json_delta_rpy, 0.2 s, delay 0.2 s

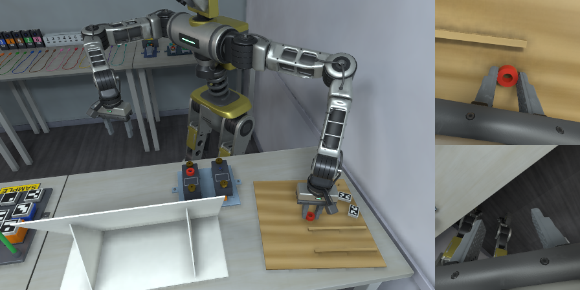R 440 -20 161, 0 0 -100, 55 -84 0, 68. L 144 617 23, 0 0 -100, 67 -74 0, 28. Base. Camera 726 843 772, -51 -58 -63, -74 67 -2

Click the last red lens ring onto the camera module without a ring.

{"left": {"position": {"x": 9.4, "y": -30.4, "z": 16.2}, "rotation": {"roll": 0.0, "pitch": -0.1, "yaw": 1.6}, "grip": 0.13}}
